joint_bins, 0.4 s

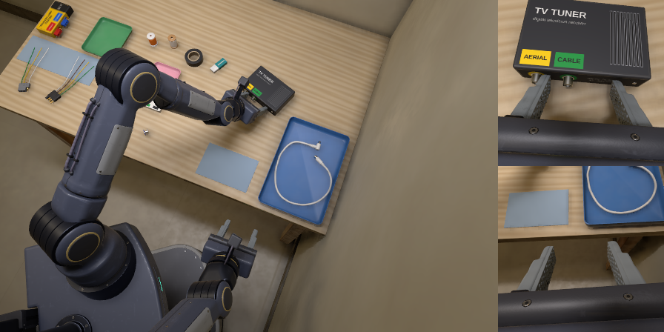R joints -58 45 -24 120 135 19 31, 407 130 950, 40 59 -70, 82 -57 0, 60. L joints 36 50 -1 91 21 -20 146, 556 536 804, 59 39 -71, 55 -84 0, 69. Torso joints 530. Camera 397 18 1792, 8 30 -95, 97 -26 0

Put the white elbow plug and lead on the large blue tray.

128 128 128 128 128 128 128 140 122 136 119 104 139 146 122 160 128
